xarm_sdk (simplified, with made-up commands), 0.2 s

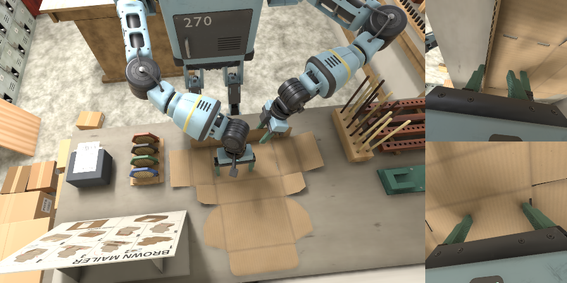R 528 33 16, 15 1 -99, 6 -100 0, 106. L 422 141 75, 8 -33 -94, 100 4 8, 47. Base. Camera 838 -39 840, -47 0 -89, 8 100 -4
right.set_servo_cartesian([527.7, 33.1, 16.0, 180.0, -8.8, 3.2])
right.set_gripper_position(820)
left.set_servo_cartesian([421.9, 140.8, 74.6, 175.4, 19.5, 90.8])
left.set_gripper_position(361)
base.move(0.0, 0.0, 0.0)

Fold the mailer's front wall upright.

right.set_servo_cartesian([521.7, 32.1, -1.0, 179.6, -7.7, 4.0])
right.set_gripper_position(822)
left.set_servo_cartesian([439.4, 141.3, 75.5, 170.9, 19.4, 89.8])
left.set_gripper_position(307)
base.move(0.0, -0.1, 0.0)
